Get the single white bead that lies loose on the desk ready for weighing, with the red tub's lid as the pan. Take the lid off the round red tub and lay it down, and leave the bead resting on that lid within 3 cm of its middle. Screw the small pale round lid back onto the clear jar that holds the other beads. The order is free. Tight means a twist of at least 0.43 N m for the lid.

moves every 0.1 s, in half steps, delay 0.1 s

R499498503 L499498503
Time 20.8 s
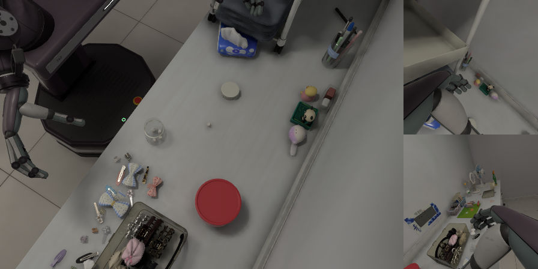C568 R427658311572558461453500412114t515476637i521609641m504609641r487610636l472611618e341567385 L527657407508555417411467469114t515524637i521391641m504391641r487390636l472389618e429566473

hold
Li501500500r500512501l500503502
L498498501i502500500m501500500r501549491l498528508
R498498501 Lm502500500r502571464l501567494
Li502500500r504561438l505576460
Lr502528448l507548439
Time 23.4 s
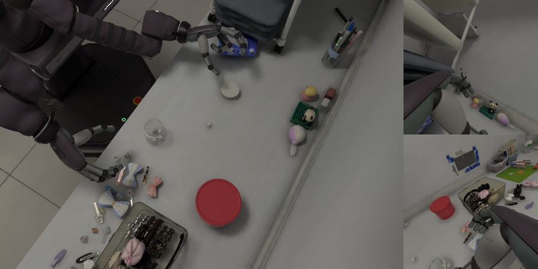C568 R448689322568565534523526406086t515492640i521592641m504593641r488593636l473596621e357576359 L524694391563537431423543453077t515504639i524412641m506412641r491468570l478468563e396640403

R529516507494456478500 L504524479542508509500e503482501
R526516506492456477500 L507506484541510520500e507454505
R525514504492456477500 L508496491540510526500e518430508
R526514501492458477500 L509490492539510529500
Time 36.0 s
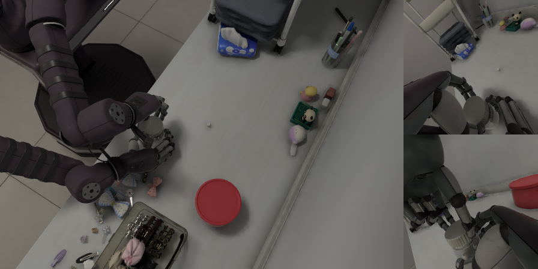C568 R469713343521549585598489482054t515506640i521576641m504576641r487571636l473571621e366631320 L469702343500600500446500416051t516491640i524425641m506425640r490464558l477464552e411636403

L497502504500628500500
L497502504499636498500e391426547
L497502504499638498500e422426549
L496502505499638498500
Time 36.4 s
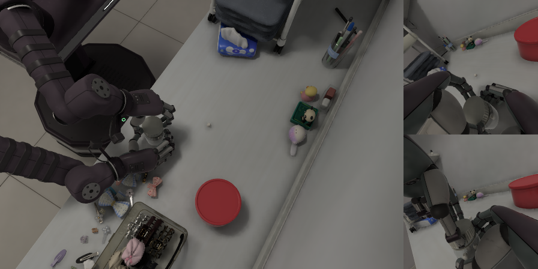C568 R469713342521548585598489482054t515506640i521576641m504575641r488572636l473571621e366631320 L469702343499600500405499470051t515491639i524425641m505424640r490464558l477464552e390624408

L498504505499636498500
L497504506499636498500
L497506506497636499500
L497504506497626499500
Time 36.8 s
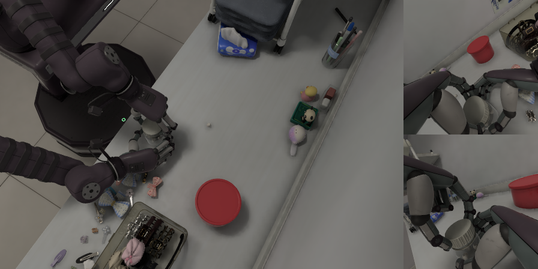C568 R469713343521549585598489482054t515506640i521576641m504575641r488572636l473571621e366631320 L469702343499600501412499547051t515492640i523426641m506425640r490464558l477464552e391606416

L496504505496614500500
L496504505498602501500
L497504504498598501500e720484576
L497504504498596501500e709516573
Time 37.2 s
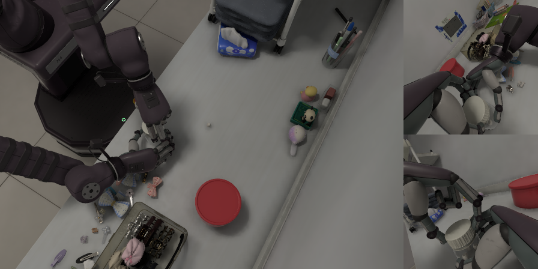C568 R469713343521548585598490481054t516506640i521576641m504575641r488571636l473571621e366631320 L469702343501600501468499595051t515491640i523426641m505425640r490464558l477464552e432588431

L499502503497590502500e682538563
L500500504497564502500
L499500503497536504500
hold
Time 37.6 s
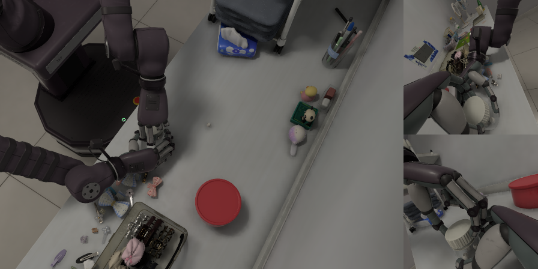C568 R469713343521549585598489482054t516506640i521576641m504575641r488571636l473571621e366631320 L469702343501600500511500599051t515492640i524426641m505425640r490464558l477464552e452592439

hold
hold
hold
L499502503t500492499i500505499m500504499
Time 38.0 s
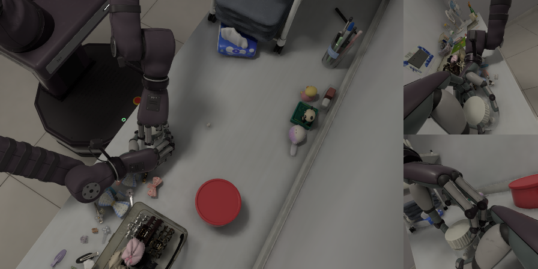C568 R469713343521549585598489482054t516506640i521576641m504575641r488571636l473571621e366631320 L469702343500600500517500599051t515492640i524426641m505425640r490464558l477464552e456593440

Lt500501500i500501500m500501500
Lt500502500i500498500m500498500
Lt500504500i500496500m500496500
Lt500509500i500488500m500489500r500502503l500501502
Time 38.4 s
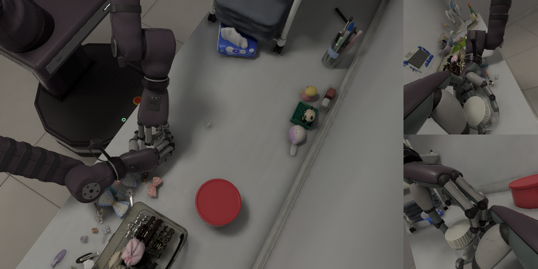C568 R469713343521549585598489482054t515506640i521576641m504575641r488571636l473571621e366631320 L469702343500600500517500599055t516494640i524425641m505424640r490464558l477464552e456593440

Lt500510500r501503507l500502505
Lt500505500i500493500m501494500r501504508l500502505
Lr501502508l500502506
Li500501500r500501506l500502505
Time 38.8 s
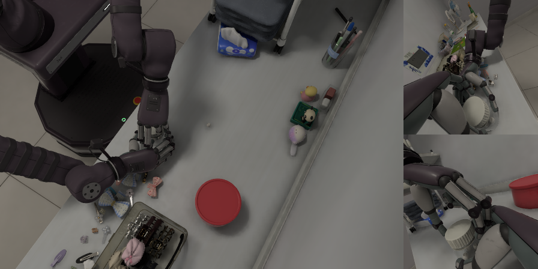C568 R469713343521549585598489482054t515506640i521576641m504575641r488572636l473571621e366631320 L469702343500600500517500598074t515503640i524414641m506414640r491467565l477466557e456593440

Lt500499500l500502504
Ll500501503
hold
L499498503500484500500
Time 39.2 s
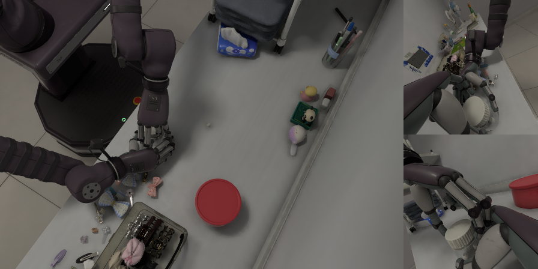C568 R469713343521549585598489482054t515506640i521576641m504575641r488572636l473571621e366631320 L469702343500600500517500598073t515502640i524415641m506414640r491468570l477468562e456593440

L497500504500454500500
Rr499499500 L497500502500428500500e364464450
L497498502500412500500
L501496502499406498500
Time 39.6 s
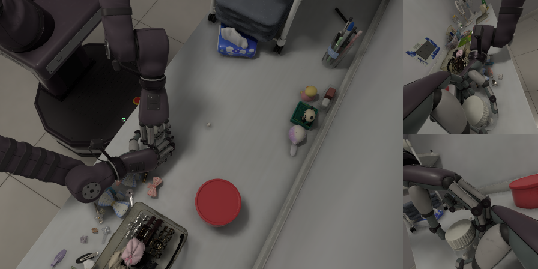C568 R469713343521548585598489482054t515506640i521576641m504575641r488572636l473571621e366631320 L469703343499600500497500600072t515502640i524415641m507414640r491468570l477468563e446590436

L505492502500402496500
L511492503500390496500e265572421
L510490501500378496500m497496501
L511490503500366496500m497494501
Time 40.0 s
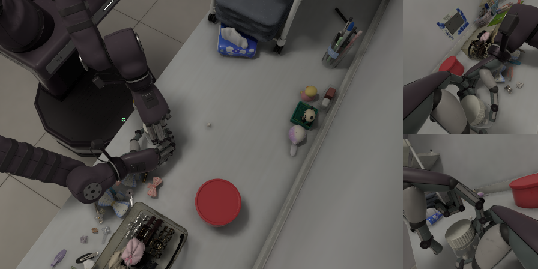C568 R470713343520548586598491483054t516507640i520577641m504576641r487572636l473571621e367631320 L468703343498600500438499578070t515502640i524415641m509419640r491468570l477468563e402597421

L507490501501362497500m496494501
L498490497501362497500m499499500
L497494499501362497500m500501500
L497498502503364496500
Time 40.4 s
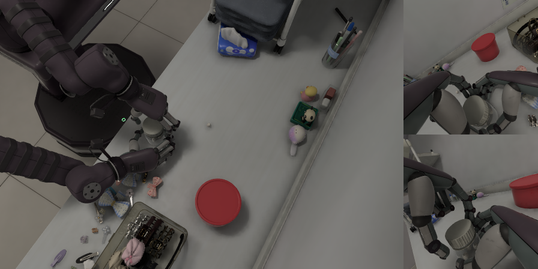C568 R469713343521548585598490482054t515507640i521577641m504576641r487572636l473571621e366631320 L469702343498600499402498520073t515502640i524415641m505413641r491468570l477468563e385616413

L497500504503364498500
L498500505503366498500
L498500505503370501500e658566462
L499498507503398501500e644544479
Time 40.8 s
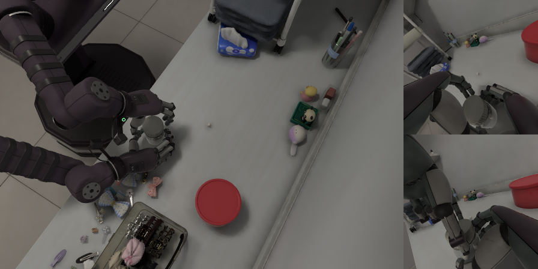C568 R469713343521549585598489482054t515507640i521577641m504576641r487572636l473571621e366631320 L469702342500600499417499444072t515502640i524415641m506414641r491468570l477468563e394632405

hold
L504494507501474502500
L500496504
hold
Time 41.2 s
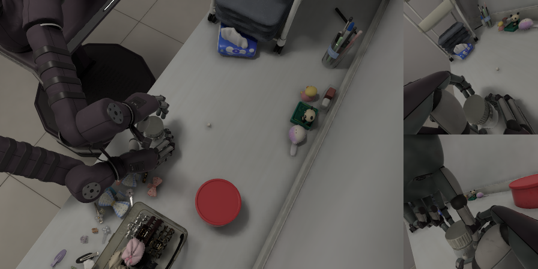C568 R469713343521549585598489482054t515507640i521576641m504576641r487572636l473571621e366631320 L469702343500600500449500414072t515502640i524415641m506414641r491468570l477468563e412637403

hold
Rt499520497i500487498m501492498r501497500 L500498504500500500500t500495500i500505500m500505500
Rt499530494i499481496m501489497r501496499
Rt500532494m501488497 Li500505500m500505500
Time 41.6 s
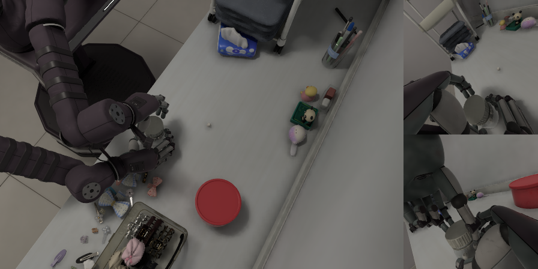C568 R469713343521549585598489482054t515507640i521576641m504576641r487572636l473571621e366631320 L469702343500600500450500414071t515501640i524416641m506415641r491468570l477468563e412637402

Rt500533493i499480496m500487497r500495499l500499500 L499498503t500497500i500506500m500505500
Lt500497500m500505500
Li500506500m500506500
Lt499497500i500500499m501506500
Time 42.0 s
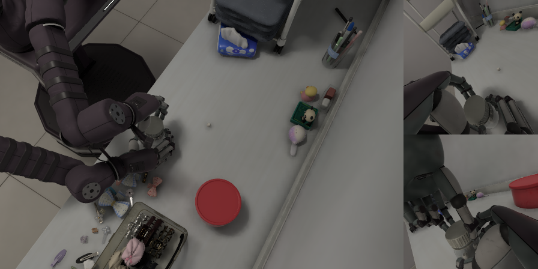C568 R469713343521549585598489482053t516507640i521576641m504576641r487572636l473570621e366631320 L469702343500600500450500414057t516495640i524423641m506423641r491468570l477468563e412637403

Lt499497500m501500500
Lt500496500
Lt500494499i499505499m500505498
Lt501484498i499513498m499513496r500499497l500500497
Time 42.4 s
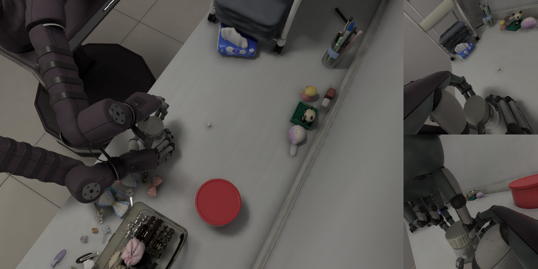C568 R469713343521548585598489482053t516508640i521576641m504576641r487572636l473570621e366631320 L469702343500600500450500414055t515492640i524422640m507422641r491468570l477468563e412637403

Lt502473496i498518497m499519494r500500496
Lt502471495i498517496m499518494r500500496
Lt502469494i498517496m500518494r500499496l500499497
Lr500499496l500499497
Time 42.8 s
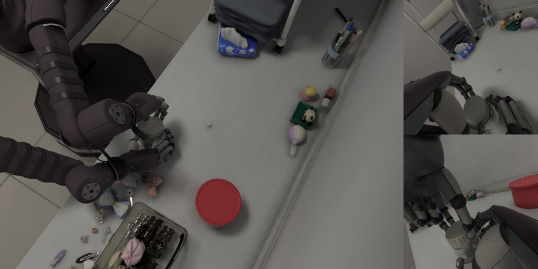C568 R469713343521548585598489482053t516508640i521576641m504576641r487572636l473570621e366631320 L469702343500600500450500414051t515492640i524425640m506426640r491468566l477468560e412637402

Ll500499497
L499498503500508500500r500499497l500499497
L499498503500538500500
L499500503500570500500t502470494r500499497l500499497
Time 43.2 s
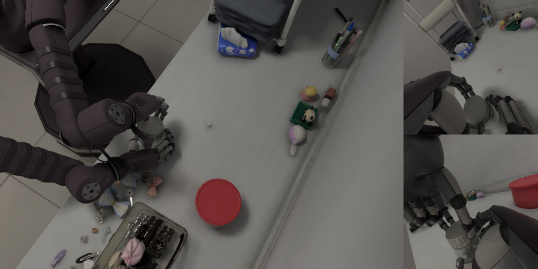C568 R469713343521548585598489482053t516508640i521576641m504576641r487572636l473570621e366631320 L469702343500600500449500414051t515491640i524425640m506426640r491466562l477467556e412637403

L497500502500592500500
L497500504499602498500r500499497l500499498e390438532
L497500504499606498500
L497500502499608498500
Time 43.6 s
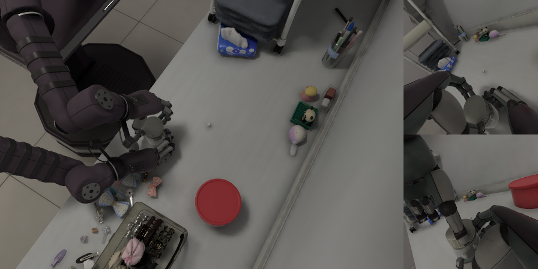C568 R469713342521548585598489482053t516508640i521577641m504576641r487572636l473570621e366631320 L469702343499600500416499446051t516491640i524425640m506426640r491465559l477466553e397627406

L497500502499608498500
L497500502499606498500
L497500502499606498500
L497500502499606498500
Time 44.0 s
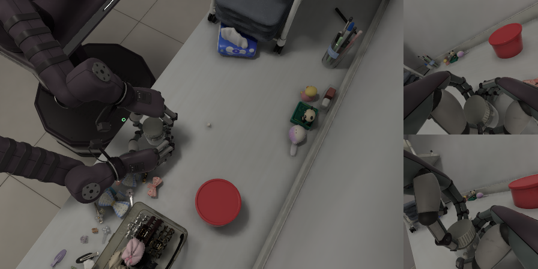C568 R469713342521548585598489482053t516508640i521576641m504576641r487572636l473570621e366631320 L469702343499600500401499512051t516491640i524425640m506426640r491464557l477465553e387612414

L497500502497606499500
L497502502498606501500
L497502502498606501500
L494502501498606501500
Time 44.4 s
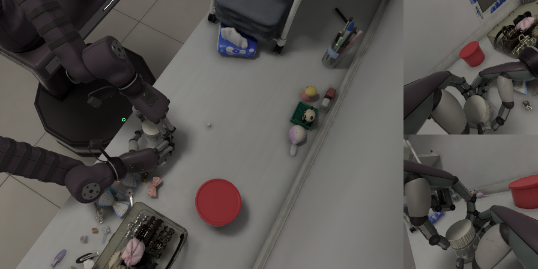C568 R469713343521548585598489482053t515508640i521576641m504576641r487572636l473570621e366631320 L470702343500600501421499562051t516491640i524425640m506426640r491464557l477465553e398599419

L494502501498600501500t500470494m500517495r500499500l500499499
Rt498533493i499479495r501495499 L491500500497594502500
L491500500497590502500t494470494m501515496e706502577
L491500500497588502500t491470494i500518496e698530574
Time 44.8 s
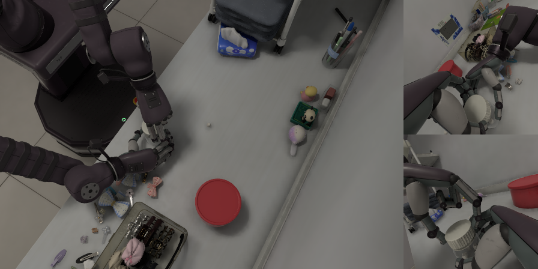C568 R469713342522548585598489481053t517506640i521575641m504574641r487570636l473570621e365631320 L470702343500600501468499595050t522491640i522425640m505428640r491464557l477464552e429588430

Ri499482496m501490498r501498500 L494498501498582501500e674548565
L495498503498560501500t487470494
R499498503500500500500 L499498503500500500500
Rt494536492i500484497m500493499 Lt481469494m502512496
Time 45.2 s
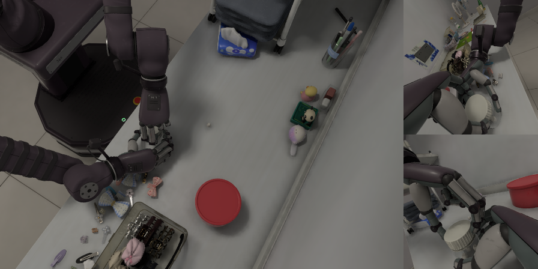C568 R469713342523549584597489479053t519505641i520574640m504572640r488568635l473570621e364631320 L470702343501600500510500600049t527491639i522425640m504429641r491464557l477464552e455592440

hold
Lt485470494m501514495
Rt492534492m501491498
Lt490472495i500517497
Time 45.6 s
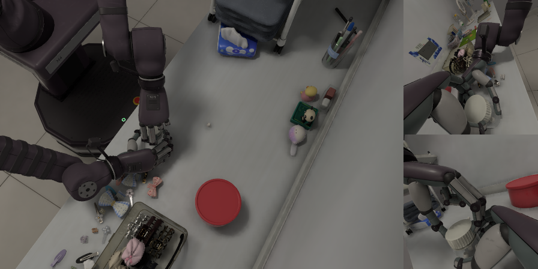C568 R469713342525549584597489478052t519506640i521574640m504573640r488570636l473570621e363631320 L470702343501600500501500600050t520491640i523425640m505427641r491464557l477464552e450590438

Lt494486499i500508499m501507498
Lt501500500i500499500m500499500
Lt500502500i500498500m500497500
Lt499504500i500496500m500495500
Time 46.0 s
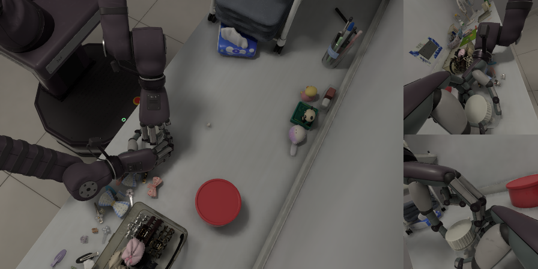C568 R469713343524548584597489478052t516506640i521574641m504574640r488572636l473570621e364631320 L470702343502600500501500600052t521492640i523423641m505426641r491464557l477464552e450590438

Lt497512500i500490500m500487500r500502504l500502503
Lt497521499i500476499m501477499r500502506l500502505
Lt497524499i500470498m501465497r500502506l500502505
Lt497517499i500483499m501467496r500501507l500501506
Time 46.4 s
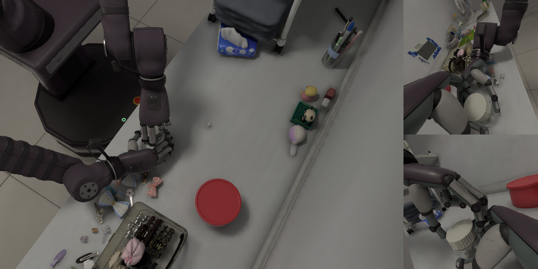C568 R469713342523548584597489479052t515507640i521575641m504575640r488573637l473570621e364631320 L470702343501600501502499600085t518508640i523405641m506411641r491466562l477466555e451590439

Li500496500m500472495r500502506l500501505
Lm500478496r500502505l500502505
Li500502501m499481496r500501503
hold
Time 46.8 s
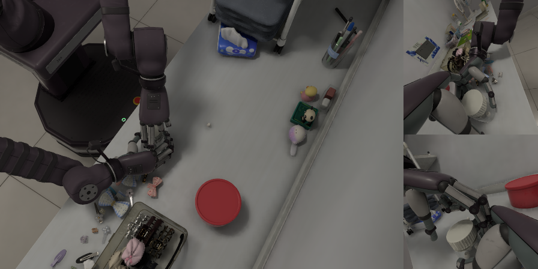C568 R469713341524548585597490479052t514507640i521575641m504576641r488574637l473570621e365631320 L470703344501600501503499600111t516520639i523394640m507394640r491468568l477468561e451590439

Lm498485496
Lm498486497
Lm498487497
Rt498532493i499482496m500488498r501493498 Lm498488497
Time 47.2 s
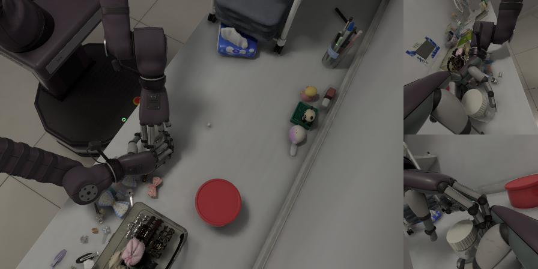C568 R469713341523548585597490479052t514507640i521575641m504576641r488574637l473570621e365631320 L470703344501600502503498600112t516520639i523395641m507392640r491468570l477469562e451590439

L504462491497496499500m498489497
L508420486497492499500
Rt499532493 L521392477496480500500m497490498
L533392470495468503500m497491498
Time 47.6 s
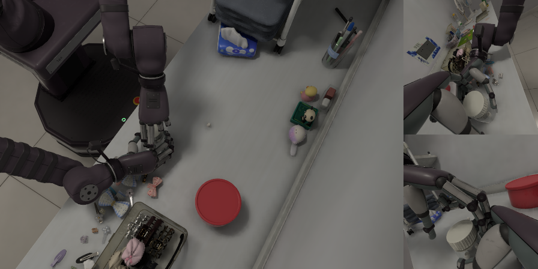C568 R469713341523548585597490479052t513508640i521575641m504576641r488574637l473570621e365631320 L470699344501600502501498600112t516520639i523395641m507392640r491468570l477469562e450589440

L541412468496458505500m499500500
L543422467496454505500m501510502
Rt500532493 L541432468496452505500m502511502
L535440473497454504500m501509502
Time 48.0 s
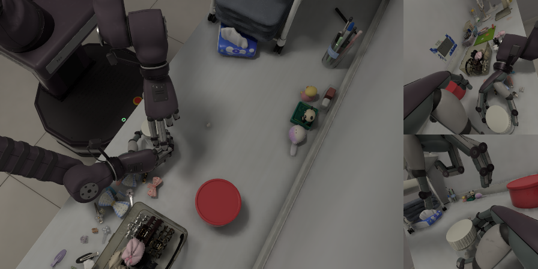C568 R469713342523548584597489480052t514508640i521575641m504576641r488574637l473570621e365631320 L477682337498600499477501597113t516520639i523395641m505389639r491468570l477469562e440585439

L526458481497462504500
L513474490
L506488499
hold
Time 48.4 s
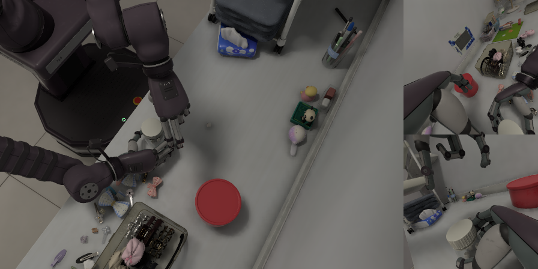C568 R469713342523549584597489480052t515508640i521575641m504576641r488574637l473570621e365631320 L481675334497600497459501591110t515520639i523395641m506395641r491468570l477469562e435585436

hold
hold
Rt500522496i499486497m500491498r500495499 L501496502498484501500
Rt500507500i500496500m500497500r500499500 L503490501497468502500
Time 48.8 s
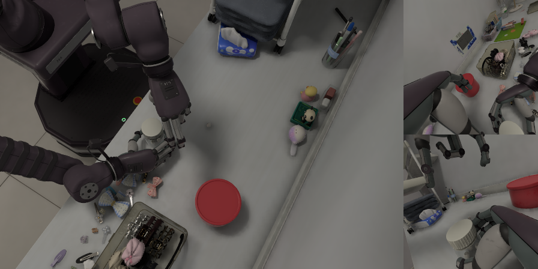C568 R469713342523549584597489480052t515508640i521575641m504576641r488574637l473570621e364631320 L481675334497600497458501591110t515520639i523395641m506395641r491468570l477469562e435585436

Rt500499500i500501500m500501500r500501500l500501500 L502486499497458502500
Rt499497500i500503500m500504500r500504500l500504500 L502484499497454502500
Rt499495500i500505500m500506500r500507500l500507500 L504486500497452504500
Rt499486499i500517499m500514500r500515500l500519500 L504486500496452505500
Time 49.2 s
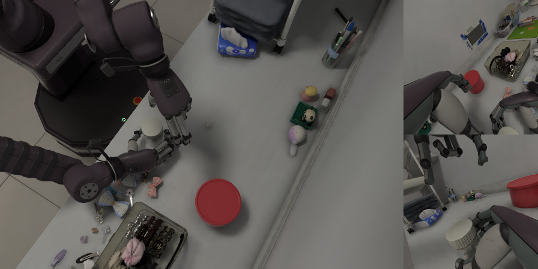C568 R469713342523548584597489480058t516505640i521578642m504579641r488577637l473572621e364631320 L482673333496600494437502578110t515520639i523395641m506395641r491468570l477469562e422586431

Rt500483499i500518499m500516499r500515500l500523500 L504486500496452505500
R500492500t500488499i500512499m500512499r500513499 L502486499496452505500
R495464487t500496500m500505499l500509499 L502488499497452504500
R491432471 L503488501497456504500
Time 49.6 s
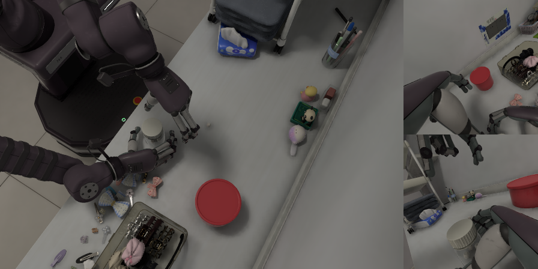C568 R469713342523548584597489480090t515489639i522595641m504594641r488592637l473595621e364631320 L482672333495599491420501560110t515520639i523395641m506395641r491468570l477469562e415588427

R488408463498500501500e487436519 L503490501498470501500
R489398465497500502500
R490392474492502502500 L499498503500494500500
R493388483490504503500
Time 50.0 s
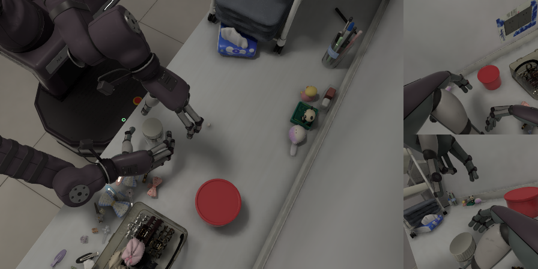C568 R467698336523550584597489480091t515489640i522595641m504595640r488595636l473598620e362617324 L483670332495599489409500542110t515520639i523395641m506395641r491468570l477469562e410592424

R496384493487504505500e484408546 L499498503
R498390501488504507500
R499422503490504506500
R500458504495502503500
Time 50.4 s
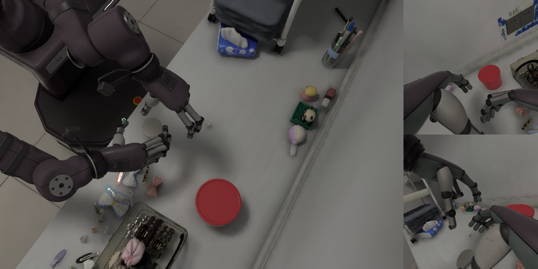C568 R467680334523556579597491478091t515489640i522595641m504595640r488595636l473598620e360602332 L483670332495599489409500542110t515520639i523395641m506395641r491468570l477469562e410592424

hold
hold
hold
hold
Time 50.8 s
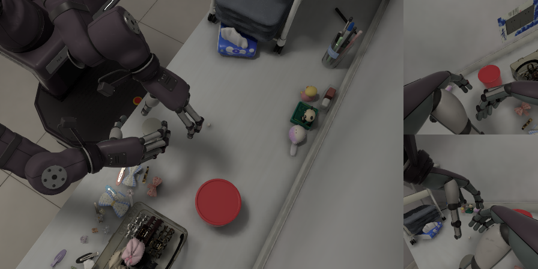C568 R467677334523558578597491477091t515489640i522595641m504595640r488595636l473598620e360601333 L483670332495599489409500542110t515520639i523395641m506395641r491468570l477469562e410592424

Lt500503499i500496498m500498499r500500501
Lt500512494i499486493m500490496r499499513l500501508
Lt500522487i498477487m499485492r497475546l496494537
Lt500523484i498477486m498476486r496424554l491453558
Lt500516487i499484489m498482488r497404533l489406535
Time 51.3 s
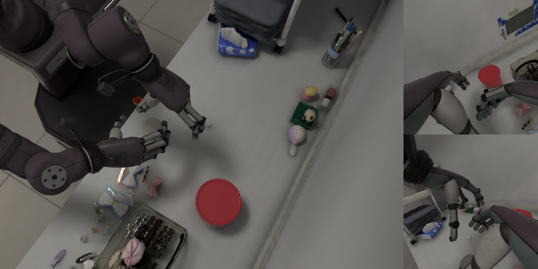C568 R467677334523557578597491477091t515489640i522595641m504595640r488595636l473598620e360601333 L483670332495599489409500542114t516537630i522378632m506384635r489459602l478469586e410592424

Lm499487491r499425504l492409504
Ll499444480
Lr500489495l503481485
Lr500495498
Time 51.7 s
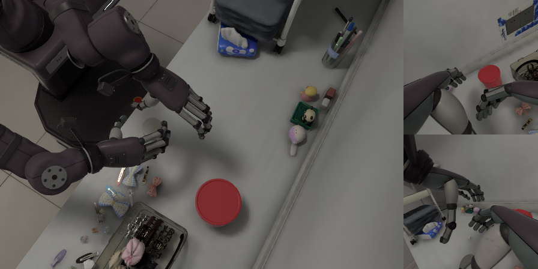C568 R467677334523557578597491477091t515489640i522595641m504595640r488595636l473598620e360601333 L483670332495599489409500542114t516548621i521366623m504367624r487370620l465372605e410592424

Rt500496500i500506499m500502500r500501500
Rt500485497i500519494m500513497r500507498l500503500 Ll501499499
Rt500472490i499531488m500526491r500520494l499513496
Rt500469483i499530485m500529488r500527490l498522491
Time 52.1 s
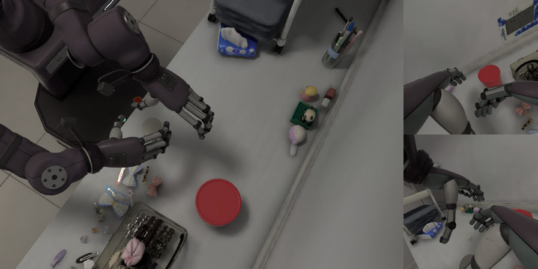C568 R467677334523557578597491477110t515480638i522607638m504602639r488599635l473600620e360601333 L483670332495599489409500542114t516548620i521366623m504367624r487366619l469367600e410592424

Rt501478485i500520488m500525487r500527488l497528484
Rm500515491
Rt500496495r500511493l498513489
Rr500506495l499506494
